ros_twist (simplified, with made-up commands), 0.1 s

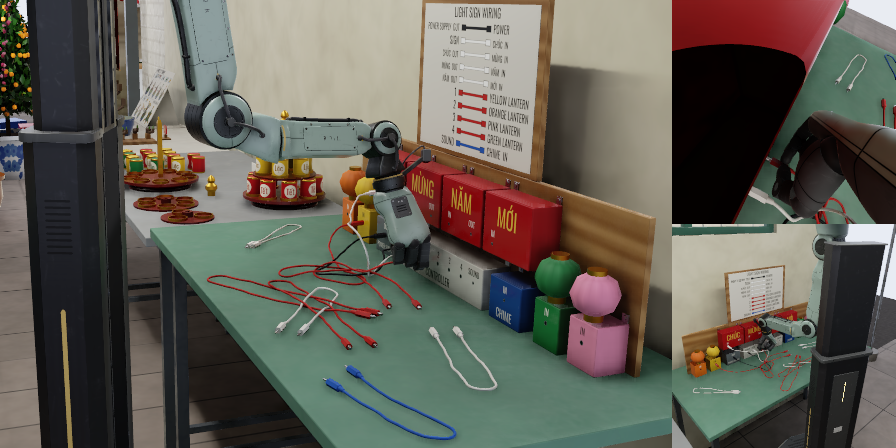R 495 192 37, 6 45 -89, 33 -85 -41, 0, tips 22 43 129, 25 65 132, 8 54 76, -14 51 67. Base. Camera 313 -1598 546, 1 97 -23, 100 -1 2

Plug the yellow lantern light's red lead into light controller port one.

twist: {linear: {x: 0.008, y: 0.005, z: 0.008}, angular: {x: 0.00, y: 0.00, z: 0.00}}
gripper: {position: 0.000}
thumb: {thumb_x: 0.000, thumb_y: 0.000, thumb_z: 0.000}
index: {index_x: 0.000, index_y: 0.000, index_z: 0.000}
middle: {middle_x: 0.000, middle_y: 0.000, middle_z: 0.000}
ring: {ring_x: 0.000, ring_y: 0.000, ring_z: 0.000}
cmd_vel: {linear: {x: 0.000, y: 0.000}, angular: {z: 0.00}}
